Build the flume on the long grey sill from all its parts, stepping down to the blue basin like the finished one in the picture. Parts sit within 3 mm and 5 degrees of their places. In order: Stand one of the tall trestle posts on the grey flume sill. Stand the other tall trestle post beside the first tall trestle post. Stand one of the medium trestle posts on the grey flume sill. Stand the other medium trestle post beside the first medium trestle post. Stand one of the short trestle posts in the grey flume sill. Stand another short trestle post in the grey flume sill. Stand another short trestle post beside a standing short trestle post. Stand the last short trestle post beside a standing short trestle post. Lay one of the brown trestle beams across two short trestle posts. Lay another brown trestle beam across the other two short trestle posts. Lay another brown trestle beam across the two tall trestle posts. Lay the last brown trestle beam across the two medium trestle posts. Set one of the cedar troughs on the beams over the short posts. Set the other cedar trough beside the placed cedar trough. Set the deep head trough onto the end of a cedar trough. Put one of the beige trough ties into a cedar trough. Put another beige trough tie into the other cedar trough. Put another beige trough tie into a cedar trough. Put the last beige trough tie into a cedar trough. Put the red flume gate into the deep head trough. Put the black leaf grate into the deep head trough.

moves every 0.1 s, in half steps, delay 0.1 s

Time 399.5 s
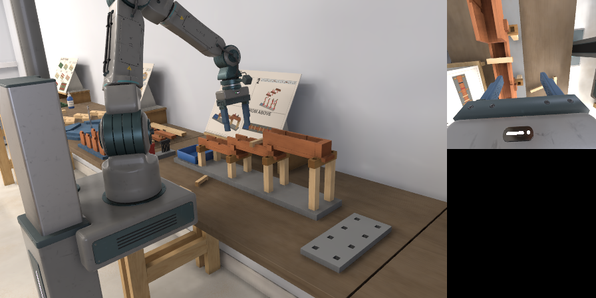C518 R501584547509599488424499435079e433474515

R398580489507500507461
R404590491506500508500
R402590490507498507500
R402588487507500507500
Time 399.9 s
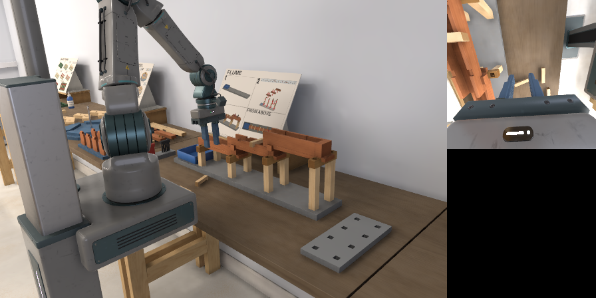C518 R480600545504600494425499434030e430475516

R405588490507500507500
R416594492507500507500
R435594493
R462576494503500503500
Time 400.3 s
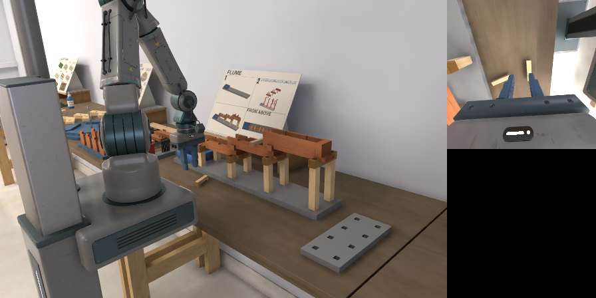C518 R462619543501600498425500434030e434480525

R484554499
R497532500
R501520501
R501510501
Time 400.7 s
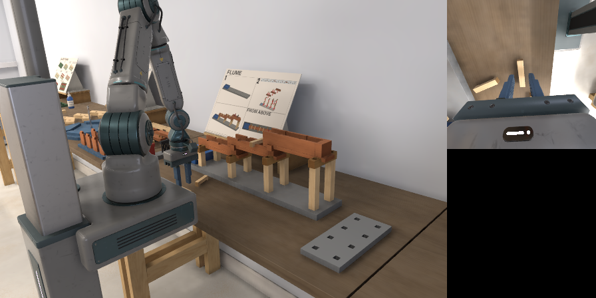C518 R458629543500600499425500434030e442485531

R500504500
R500502500
hold
hold
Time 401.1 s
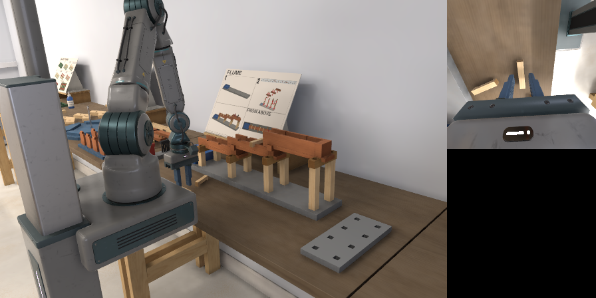C518 R458630543500600499425500434030e444485532

hold
R500512500
R500524500
R501528501
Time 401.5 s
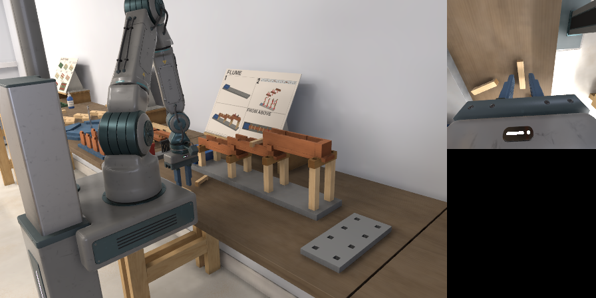C518 R458632543500600499425500434030e447487533

R501520501
R499514499
R499508499
hold
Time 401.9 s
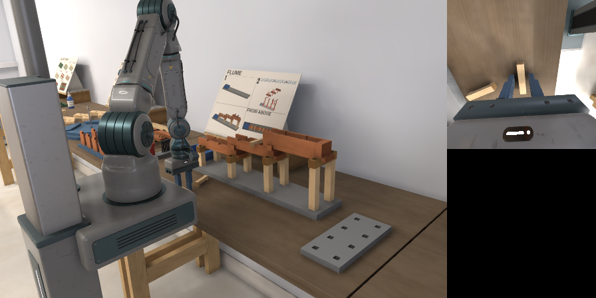C518 R458636543500600499425500434030e453490535

hold
R500500500
R500500500500500500476
hold
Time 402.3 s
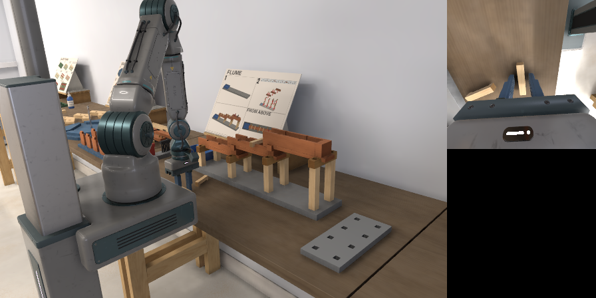C518 R458636543500600499425500434019e453490535

hold
hold
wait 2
R507478504500494500500
R515454514500484500500
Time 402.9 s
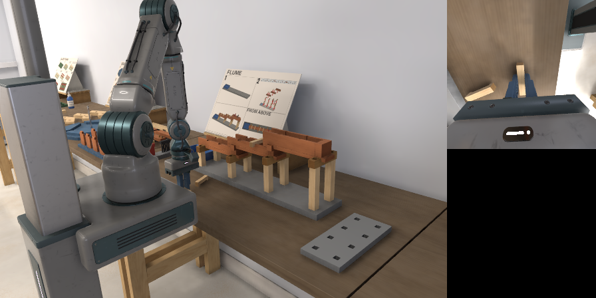C518 R458636543500600499425499434013e451489534

R529432536500464500500
R545424554500442500500
R558420566500430500500
R563420568500426500500
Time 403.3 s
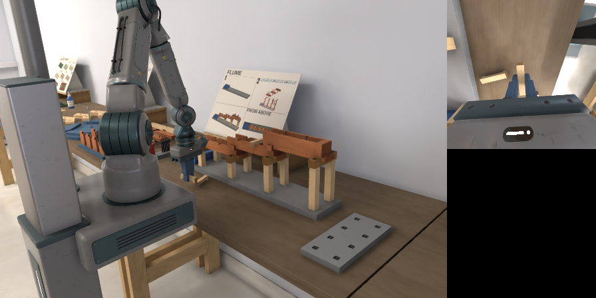C518 R465622551500600500448499414012e437482528

R563420568501424499500e504484476
R563422568501424499500
R563428568500426500500
R563438568500426500500
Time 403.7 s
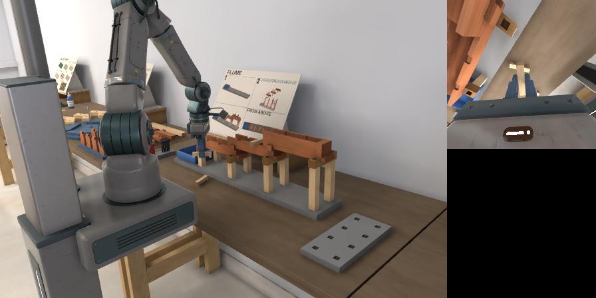C518 R478606565500600500499500400012e440480524

R561460569500426500500
R560482568501428499500
R551500557500438500500
R539510546500452500500
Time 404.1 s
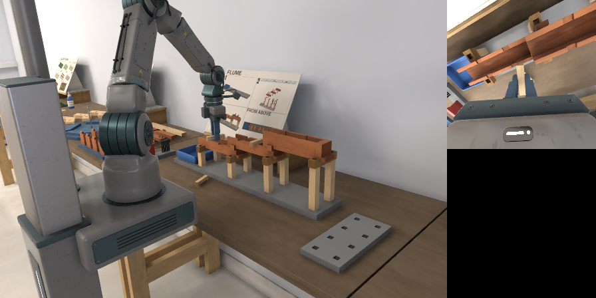C518 R491599579500600499549499413012e448484529

R523514528501470499500
R513514515501484499500
R506508506
R503502503501498501500
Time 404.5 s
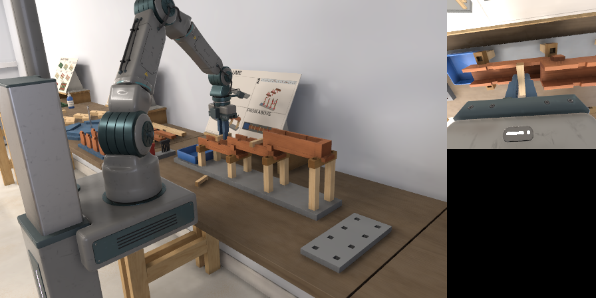C518 R495602584500600499565499424013e452487532

hold
R500500500500500500500
hold
hold
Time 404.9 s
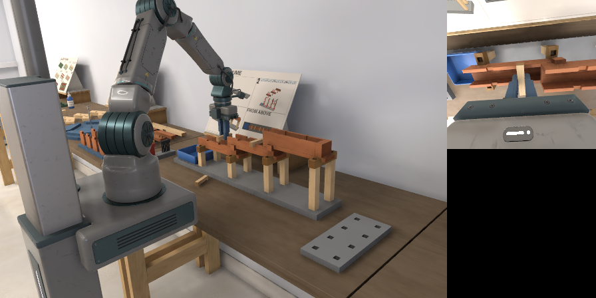C518 R495602584500600499565500424013e452487532

R499502499
R500506500
R500512500
R501514501501500499500
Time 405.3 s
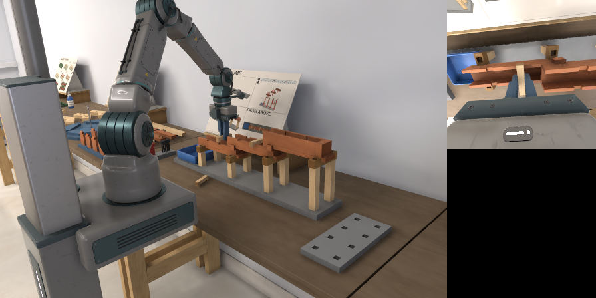C518 R495602584500600499565500424013e452488533

R500512500
R500510500
R500512500
R500512500
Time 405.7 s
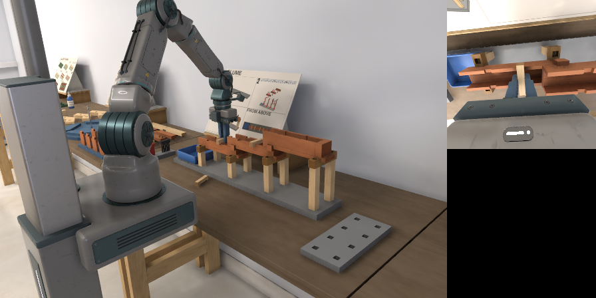C518 R495605584501600500565500424013e453489534

R500512500
R501510499
hold
R500500500
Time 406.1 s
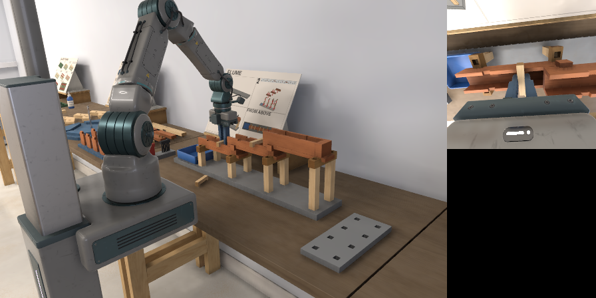C518 R495607584500600500565500424012e453489534

hold
hold
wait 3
R501500499500500500511
hold
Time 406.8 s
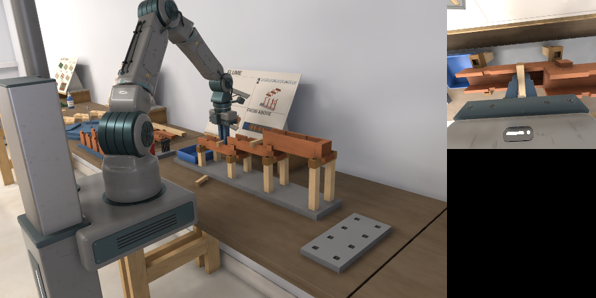C518 R495607584501600500565500424024e453489534

hold
hold
R500494500
R500474500
R497448500500502500500
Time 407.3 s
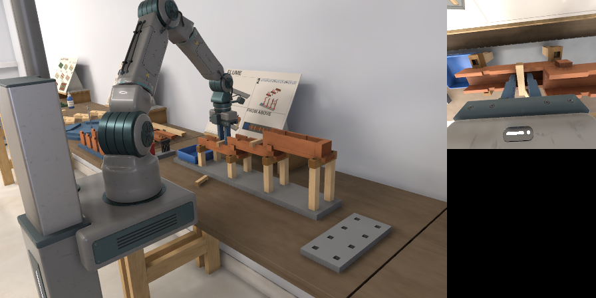C518 R495606584500600500565499424023e453488533

R487420493500508500500
R470414485500522500500
R440444470500544500500
R414488463499560501500
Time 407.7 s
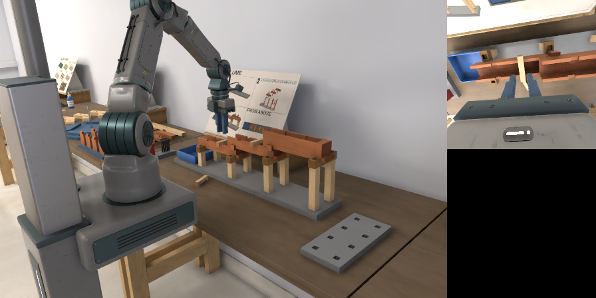C518 R492591582501600500557500418023e446480524

R401528456499568501500
R403546457499570501506
R403554454499570501500
R404556456500570500500
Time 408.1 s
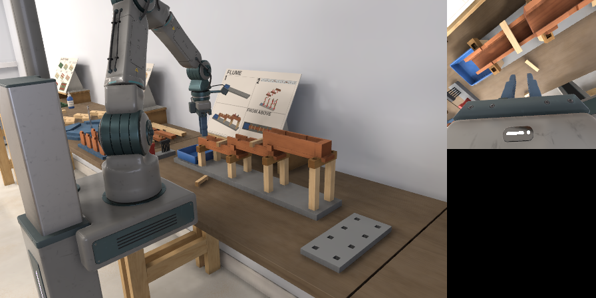C518 R472597574500600500512500401029e435477520

R403558454500570500500
R403558454499570501500
R403562457499570501500e439514512
R407568459500568500500e440522520
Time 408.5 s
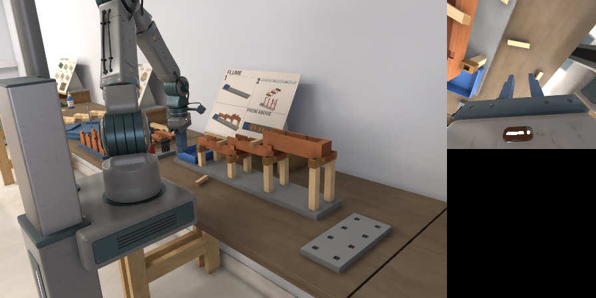C518 R452608565500600499464499407029e424479521

R418578461500558500500e453530535
R437580471500544500500
R466568484500526503500
R487550493
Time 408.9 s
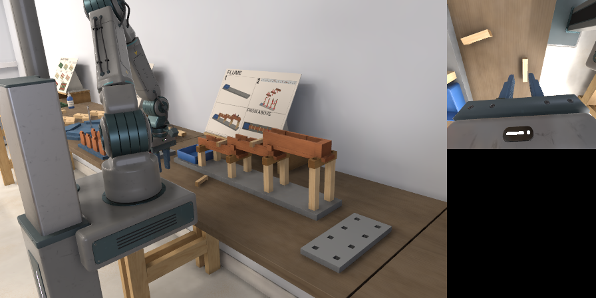C518 R437624558501600499432500427029e417485530

R500530500
R501516501
R500508500500500500500
R500504500
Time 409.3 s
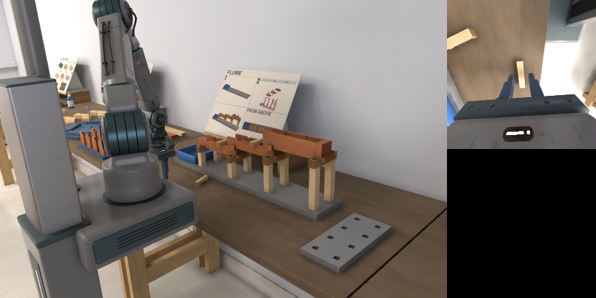C518 R436630558500600499431499428029e420488534

R500502500
hold
hold
R507518496
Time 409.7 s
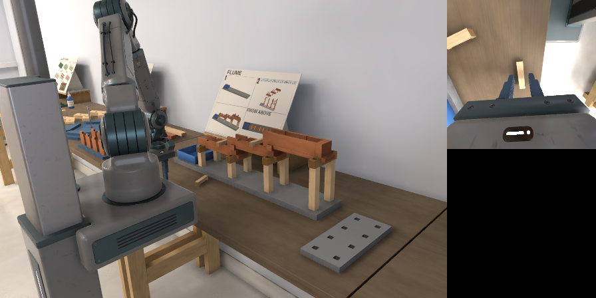C518 R436630558500600499430499428029e420488534

R510534493
R510540493
R504530498
R500520500
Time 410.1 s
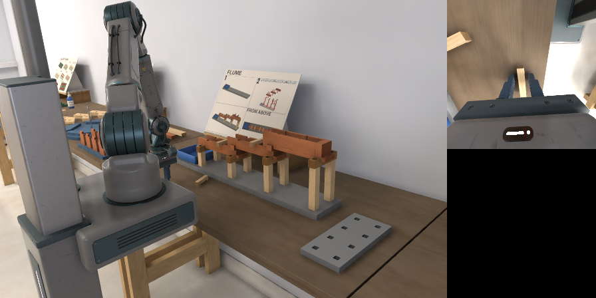C518 R438637557500600499430499428029e426492540

R500514500
R500516500500500500476
hold
hold
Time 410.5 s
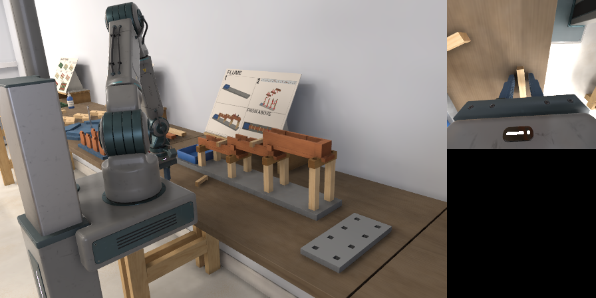C518 R438637557500600500430500428012e427492540

hold
hold
hold
R499494501
